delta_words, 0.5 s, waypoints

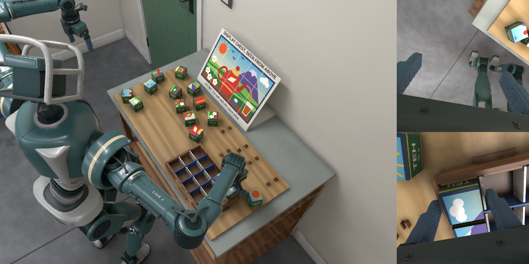R 122 1143 551, -1 100 0, -84 0 -55, 64. L -519 907 1140, 0 100 0, 81 0 -59, 110. Base. Camera 2011, 0 81 59, 100 0 0

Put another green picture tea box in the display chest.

R up 30 tipaway 0 L right 0 B500500500
